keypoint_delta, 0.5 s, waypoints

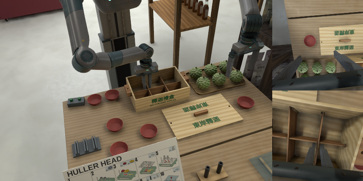R -5 918 1066, -1 100 0, -97 -1 -26, 20. L 472 744 955, 0 100 0, -93 0 -36, 128. Base. Camera 1692, -5 66 75, 100 8 0

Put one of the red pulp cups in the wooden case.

R500459501499501500499501500 L500500500 B500500500
